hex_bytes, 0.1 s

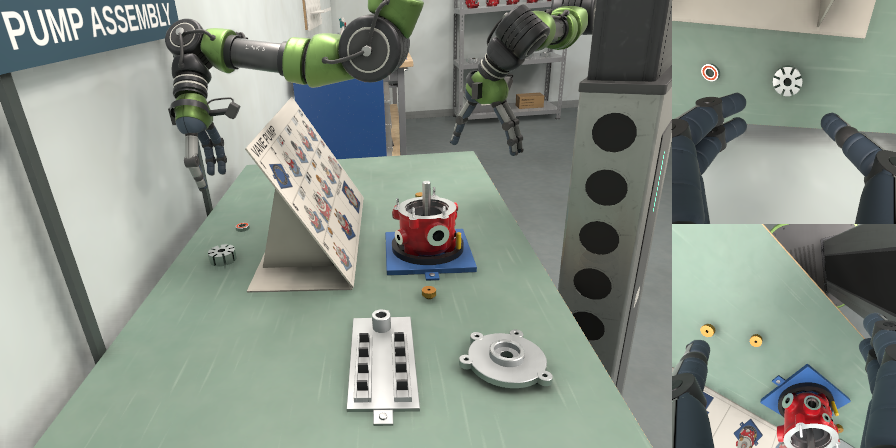R 295 317 1061, 0 100 0, 71 0 -71, 126, tips 0 -75 146, 12 74 147, -12 74 147. L -267 287 903, 5 100 2, -10 2 -99, 64, tips 0 41 145, 12 -40 147, -12 -40 146. Base. Camera 1319, -4 41 91, 100 9 0

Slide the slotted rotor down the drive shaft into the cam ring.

8008008008008008000008008008008008008008008008007F48119228087CE7417DF800800800800800800800800800800800800
